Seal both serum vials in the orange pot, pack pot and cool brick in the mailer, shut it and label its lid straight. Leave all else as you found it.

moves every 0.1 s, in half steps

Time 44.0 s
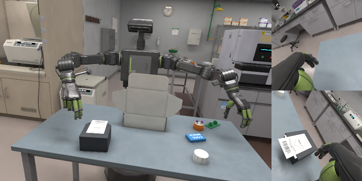C518 R433593430500600500548500413068t515505624i524589625m506588625r490540566l478539560e404549520 L622594432500600500458499591076t515499625i524408625m506408625r490460566l479461559e626556533

B501504425
B501504430
B501503436
B501502442
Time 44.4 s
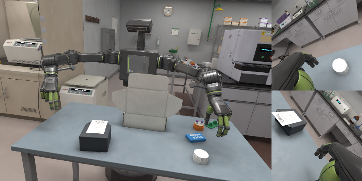C518 R402593449500600500529500404068t515505624i524589625m506588625r490540566l478539560e392549544 L588594411500600501478499598076t515499625i524408625m506408625r490460566l479461559e612556508

B501502451
B500502460
B500501471
B500501481
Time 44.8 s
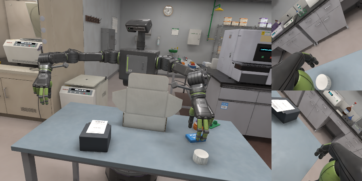C518 R388593462500600500518500402068t515505624i524589625m506588625r490540566l478539560e388549559 L568594404500600500489500599076t515499625i524408625m506408625r490460566l479461559e602556496

hold
hold
hold
L499498503
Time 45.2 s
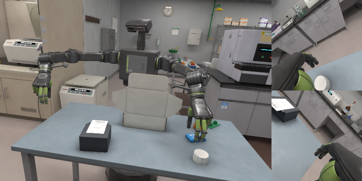C518 R387593463500600500518500402068t515505624i524589625m506588625r490540566l478539560e388549561 L567594403500600500489500599076t515499625i524408625m506408625r490460566l479461559e601556495

hold
hold
hold
L517518498
L534540496
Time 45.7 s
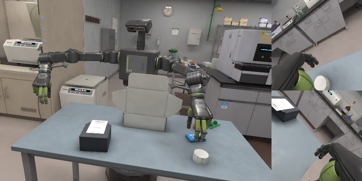C518 R387593463500600500518500402068t515505624i524589625m506588625r490540566l478539560e388549561 L568595403500600500490500599076t515499625i524408625m506408625r490460566l479461559e601556495

L545552492
L547552491
L537544494
L526530498497500499500
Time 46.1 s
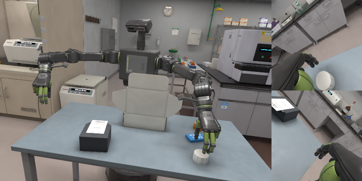C518 R387593463500600500518500402068t515505624i524589625m506588625r490540566l478539560e388549561 L577607401500600501490499599076t515499625i524408625m506408625r490460566l479461559e603561497

L512512501
hold
hold
L499498503
L501500502i500501500
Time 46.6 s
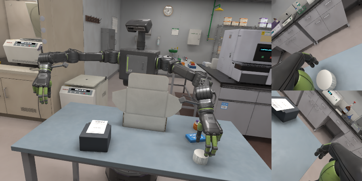C518 R387593463500600500518500402068t515505624i524589625m506588625r490540566l478539560e388549561 L579609401500600500490500599076t515499625i524408625m506408625r490460566l479461559e603561497

L501514502t500496500i500503500m500503500
L499530503t500498500i500502500m500502500
L499538503t500496500i500503500m500503500
L501538502t501500500i500501500m501500500
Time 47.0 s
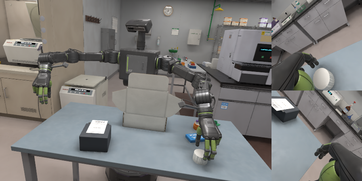C518 R387593463500600500518500402068t515505624i524589625m506588625r490540566l478539560e388549561 L579615401500600500490500599071t515496625i524410625m506410625r490460566l479461559e603564497

L501532502t501500500
L501524502t500501500i500499500
L501512502
hold
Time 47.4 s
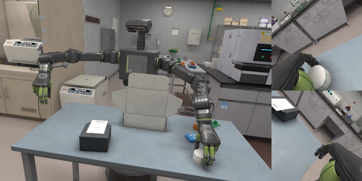C518 R387593463500600500518500402068t515505624i524589625m506588625r490540566l478539560e388549561 L579620400500600500490500599071t515496625i524410625m507410625r490460566l479461559e602566497

hold
Lt500496500i500506500m499505500
hold
Lt500496500i500506500m500505500
Lt500496500i500506500m500505500
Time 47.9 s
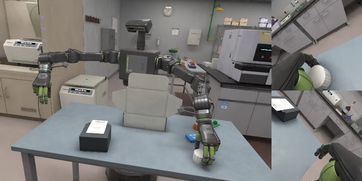C518 R387593463500600500518500402068t515505624i524589625m506588625r490540566l478539560e388549561 L579620400500600500490500599063t515493625i524416625m506414625r490460566l479461559e602566497

Lt500496500i500505500m500505500
Lt500496500i500505500m500505500
Lt500496500i500505500m500505500
Lt500501500i500499500m500505500
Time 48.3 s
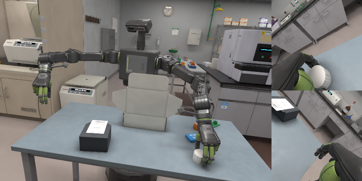C518 R387593463500600500518500402068t515505624i524589625m506588625r490540566l478539560e388549561 L579620400500600500490500599054t515490625i524421625m506421625r490460566l479461559e602566497

Li500499500m500501500
Lt500495500i500502500m500501500
Lt500488499i499505499m500502499r500499498l500499498
Lt500485499i499507500m500505499r500500497l501500497
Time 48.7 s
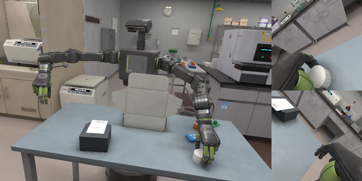C518 R387593463500600500518500402068t515505624i524589625m506588625r490540566l478539560e388549561 L579620400500600500490500599053t515489625i524421625m506422625r490460565l479461559e602566497

L499492503t501487499r500500497l501500497
L500468504t501487499i500508500m500507499r500500497l501500497
L502442508500498500500i500508499r500500497
L508440528500490500500r500500497l500500498e527472513
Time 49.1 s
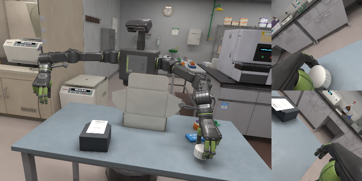C518 R387593462500600500518500402068t515505624i524589625m506588625r490540566l478539560e388549561 L579613401500600500488500599051t515488625i524422626m506422625r490460561l479461555e603564498

L513454554500480500500r500500497l500500498
L521470575501470502500
L524484584501464502500i499507499r500499498l500499498
L524492589502464499500
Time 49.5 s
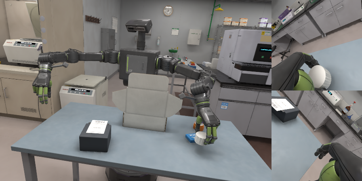C518 R387593463500600500518500402068t515505624i524589625m506588625r490540566l478539560e388549561 L584607415500600499469501595051t515488625i524422626m506422625r490460558l479460553e615560506

L524492589502464499500
L525492591503462501500r500499499l500499499
L525490591503462501500
L524490589502462499500
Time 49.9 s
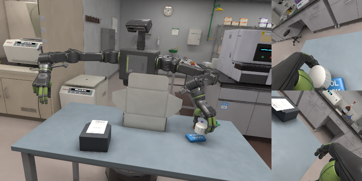C518 R387593463500600500518500402068t515505624i524589625m506588625r490540566l478539560e388549561 L590605437500600499441501581051t515488625i524422626m506422625r490458557l478459551e624558516

L524490592500462500500r499499499l500499499
L524490592501462502500
L524492589503464501500
L523496583503466501500
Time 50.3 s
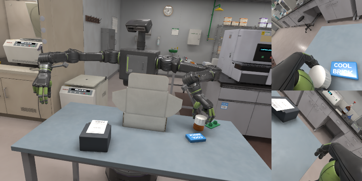C518 R387593463500600500518500402068t515505624i524589625m506588625r490540566l478539560e388549561 L596604456500600499421501561051t515488625i524422626m506422625r490458556l478458550e631554525

L521500575503470501500
L517502557503476501500
L510502540502482499500
L504500520
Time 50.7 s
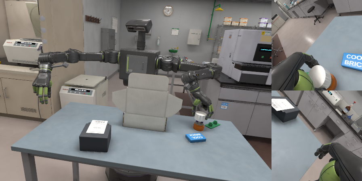C518 R387593463500600500518500402068t515505624i524589625m506588625r490540566l478539560e388549560 L599604467500600499412501548051t515488625i524422626m506422625r490458556l478458550e634552530

L502500508
hold
hold
L502512504
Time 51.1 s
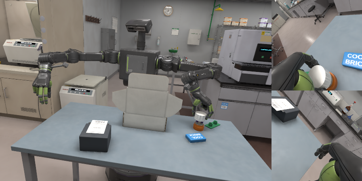C518 R387593463500600500518500402068t515505624i524589625m506588625r490540566l478539560e388549560 L599604467500600500412500548051t515488625i524422626m506422625r490458556l478458550e634552531

L505526504
L505530504
L501526502
L499520503
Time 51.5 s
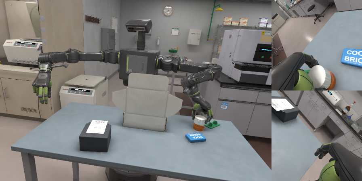C518 R387593463500600500518500402068t515505624i524589625m506588625r490540566l478539560e388549560 L600611467500600500412500548051t515488625i524422626m506422625r490458556l478458550e634552531

L498516501
L500514500
L501512502
L499508503
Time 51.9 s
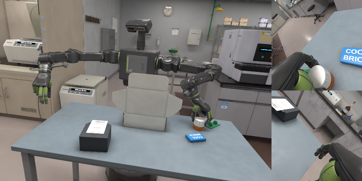C518 R387593463500600500518500402068t515505624i524589625m506588625r490540566l478539560e388549560 L600614467500600499412501548051t515489625i524422625m506423625r490458556l478458550e634553530

L499508503
hold
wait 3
L499510503t503477496i499511498m500510497r500500501l501500501
L499510503501508502500t504464492i498517497m500516496
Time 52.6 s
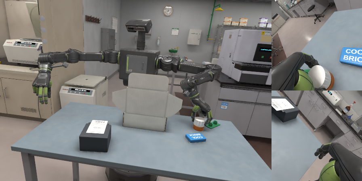C518 R387593463500600500518500402068t515505624i524589625m506588625r490540566l478539560e388549560 L600614467500600499412501548051t515489625i524422625m506423625r490458556l478458550e634553530

L499510503501546502500t504461490i498519496m499517495r500499500
L501510502502588499500t504461490i498520496m499518495
L502510504502608499500e527450585
L502510504500610500500
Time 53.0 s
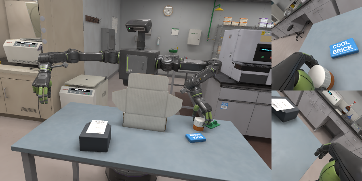C518 R387594463500600500518500402068t515505624i524589625m506588625r490540566l478539560e388549560 L600614467500600500441500580049t516488624i524423625m505424625r490457557l479458551e638545543

L500510504500596500500
L501510506500578500500
L500510504500570500500
L500508504500564500500t501462490i498521496r500500499l500500499
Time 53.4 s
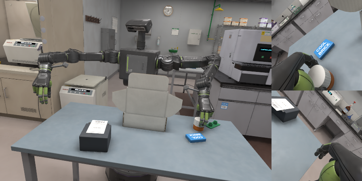C518 R387594463500600500518500402068t515505624i524589625m506588625r490540566l478539560e388549560 L600614467500600500510500600049t517487624i523422625m505424625r490457557l479458551e640538552

L501508506500558500500
L503508505499554498500
L503508505501552497500
L503508505502556499500
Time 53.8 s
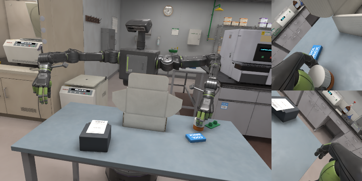C518 R387594463500600500518500402068t515505624i524589625m506588625r490540566l478539560e388549560 L600614467500600500549500587049t516487624i523422625m505423625r490457556l478458550e639537551

L503508505500562500500e502534487
L503508505500568500500e500540475
L502506504500574500500e496538463
L502506504500590500500t500462490m501518495
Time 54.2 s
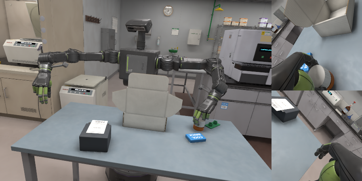C518 R387593463500600500518500402068t515505624i524589625m506588625r490540566l478539560e388549560 L600614467500600500584500554049t516487624i523422625m505423625r490457556l478458550e639544547

L502506504499606498500
L501506502499612498500
L501506502499612498500
L501506502499614498500
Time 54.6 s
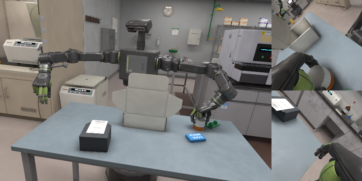C518 R387593463500600500518500402068t515505624i524589625m506588625r490540566l478539560e388549560 L600615467500600499597500476049t515487624i524422625m506423625r490457556l478458550e633552529

L501504502500598500500t500475495i499514498m500512497
L501498502502558499500t500494500i500503500m500503500
L501494502t500501500i500498500m500499500
L502494504t500503500i500496500m500497500
